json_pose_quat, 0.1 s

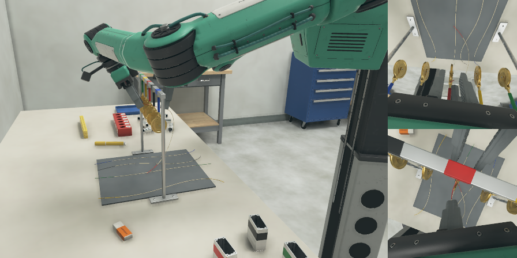R 527 28 1079, 16 25 -95, 85 -53 1, 0. L 599 71 1095, -44 -17 -88, 34 -94 1, 28. Base. Camera 313 949 1338, 12 -93 -34, -99 -14 2
{"right": {"position": [0.527, 0.028, 1.079], "rotation": [0.069, -0.863, -0.482, -0.134], "gripper": 0.000}, "left": {"position": [0.599, 0.071, 1.095], "rotation": [0.046, 0.956, 0.167, -0.237], "gripper": 0.028}, "base": [0.000, 0.000, 0.000]}

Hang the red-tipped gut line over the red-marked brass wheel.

{"right": {"position": [0.531, 0.034, 1.081], "rotation": [0.060, -0.884, -0.443, -0.134]}, "left": {"position": [0.593, 0.066, 1.090], "rotation": [0.042, 0.958, 0.155, -0.238]}, "base": [0.000, 0.000, -0.001]}
